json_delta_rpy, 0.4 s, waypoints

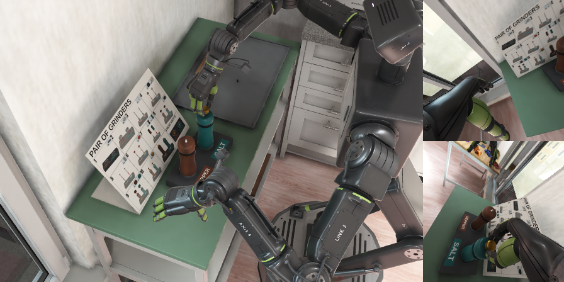R 514 -27 996, 1 -2 -100, 49 87 -1, 19, tips 15 30 124, 24 65 125, 6 63 125, -10 40 61, -21 39 54. L 475 369 1025, 0 0 -100, -100 0 0, 96, tips 15 12 123, 21 -106 124, 4 -106 125, -13 -107 122, -28 -104 102. Base. Camera 260 935 2085, 15 -60 -78, -97 -23 0

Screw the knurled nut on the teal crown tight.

{"right": {"position": {"x": -1.2, "y": 0.9, "z": 0.6}, "rotation": {"roll": 0.2, "pitch": -0.3, "yaw": -33.6}, "grip": 0.04, "thumb": {"thumb_x": 1.0, "thumb_y": 7.0, "thumb_z": -2.0}, "index": {"index_x": -0.1, "index_y": -3.1, "index_z": -1.0}, "middle": {"middle_x": -0.7, "middle_y": -5.1, "middle_z": -2.1}, "ring": {"ring_x": 0.0, "ring_y": 1.0, "ring_z": -3.9}, "little": {"little_x": -0.3, "little_y": 1.2, "little_z": -2.7}}, "left": {"position": {"x": -0.1, "y": -0.4, "z": 0.0}}, "base": {"forward": 0.0, "left": -0.1, "turn_left": 0.0}}
